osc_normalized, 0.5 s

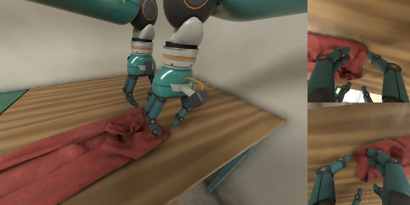R 379 -61 60, -3 6 -100, -29 96 7, 39, tips 0 -29 146, 12 28 147, -12 28 147. L 502 2 61, -4 7 -100, 47 -88 -8, 40, tips 0 29 146, 12 -28 147, -12 -28 147. Base. Head -6 34. Camera 196 -9 256, 82 -8 -57, -10 -100 0

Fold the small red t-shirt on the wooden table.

[0.010, -0.010, -0.206, 0.082, 0.021, 0.093, 0.37, 0.000, 0.000, 0.000, 0.000, 0.000, 0.000, 0.000, 0.000, 0.000, 0.005, -0.009, -0.203, 0.073, 0.048, 0.002, 0.37, 0.000, 0.000, 0.000, 0.000, 0.000, 0.000, 0.000, 0.000, 0.000, 0.000, 0.000, 0.000, 0.000, 0.000]
